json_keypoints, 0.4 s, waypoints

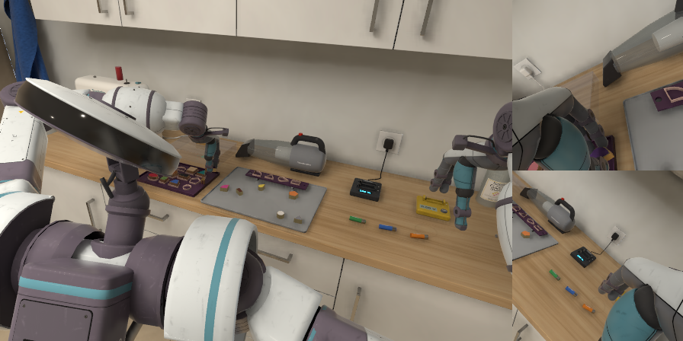R 384 -633 234, 0 0 -100, 100 0 0, 119, tips 21 -14 152, 30 130 154, 6 130 155. L 743 18 65, 1 0 -100, -100 -7 -1, 12, tips 21 -43 153, 33 -74 154, 9 -75 154. Base. Camera -274 -297 623, 87 13 -48, 16 -99 3
{"right": {"points": [383.7, -633.2, 353.9, 314.3, -633.1, 233.8, 453.3, -633.0, 234.0], "thumb": [21.3, -13.6, 151.9], "index": [30.0, 129.6, 153.6], "middle": [5.7, 130.2, 154.5]}, "left": {"points": [742.7, 17.8, 185.3, 727.6, 17.3, 65.2, 759.0, 19.4, 65.4], "thumb": [21.3, -42.6, 152.8], "index": [33.3, -74.2, 154.5], "middle": [8.8, -74.9, 154.0]}, "base": [0.0, 0.0, 0.000]}

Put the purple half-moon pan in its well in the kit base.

{"right": {"points": [383.9, -632.6, 353.9, 314.4, -632.7, 233.9, 453.4, -632.6, 233.9]}, "left": {"points": [780.4, 120.9, 185.1, 770.8, 122.6, 65.1, 790.5, 119.2, 65.1], "thumb": [23.2, -58.4, 147.9], "index": [31.8, -65.3, 151.6], "middle": [8.5, -68.2, 151.3]}, "base": [0.1, 0.2, 0.000]}
